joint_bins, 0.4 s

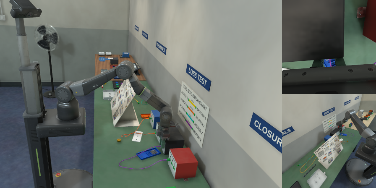R joints 21 70 52 0 59 -19, 657 -296 61, -2 0 -100, -3 -100 0, 23. Torso joints 544. Base. Camera 222 -1448 923, 21 90 -39, 98 -21 6

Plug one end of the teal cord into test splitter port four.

126 111 149 128 124 124 70 128 128 128 128
